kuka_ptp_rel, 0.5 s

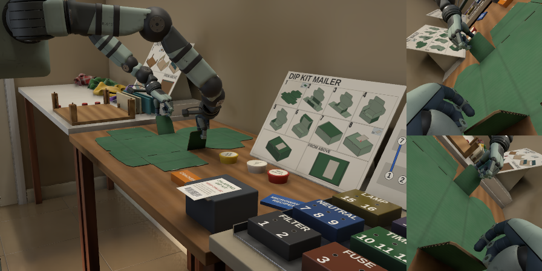R joints 94 17 -1 58 -52 -21 -61, 577 -175 852, 7 17 -98, 33 93 18, 20, tips 14 16 90, 14 62 91, 6 36 59, -8 34 56. L joints 94 23 31 67 -16 -29 -85, 578 102 861, 4 -16 -99, -28 94 -17, 18, tips 14 -18 90, 14 -61 91, 5 -36 63, -9 -34 55. Torso joints 789. Base. Camera -124 -1331 1198, 51 83 -25, 85 -52 0

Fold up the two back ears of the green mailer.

R: PTP_REL {A1 -0.52, A2 -0.13, A3 0.27, A4 -0.49, A5 0.15, A6 0.05, A7 0.03}
R: GRIP(13.8)
R: SET_thumb({thumb_x -0.2, thumb_y 2.9, thumb_z -0.9})
R: SET_index({index_x 0.4, index_y -4.6, index_z -1.0})
L: PTP_REL {A1 -2.87, A2 -1.46, A3 0.44, A4 -2.90, A5 -0.54, A6 0.01, A7 0.04}
L: GRIP(15.0)
L: SET_thumb({thumb_x 0.5, thumb_y -3.1, thumb_z 0.9})
L: SET_index({index_x 0.6, index_y 3.3, index_z 0.8})
L: SET_middle({middle_x 0.0, middle_y 0.0, middle_z 1.1})
L: SET_ring({ring_x 0.0, ring_y -0.1, ring_z 1.0})
